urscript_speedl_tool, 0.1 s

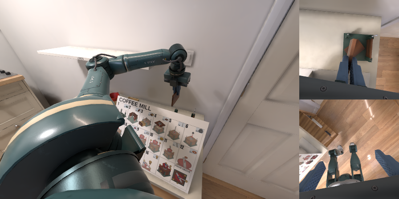R 382 139 -12, 0 100 0, 54 0 -84, 110. L 142 291 495, 17 96 24, 84 -1 -54, 6. Base. Head 57 34. Camera 558, 0 56 83, 100 0 0

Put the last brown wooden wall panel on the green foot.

speedl(in_tool([0.000, 0.000, 0.000, 0.00, 0.00, 0.00]), a=5) # right
rq_move(0) # right
speedl(in_tool([0.013, 0.011, 0.177, 0.10, -0.15, -0.42]), a=5) # left
rq_move(255) # left
set_base([0.000, 0.000, 0.00])
set_head([0.00, 0.00])
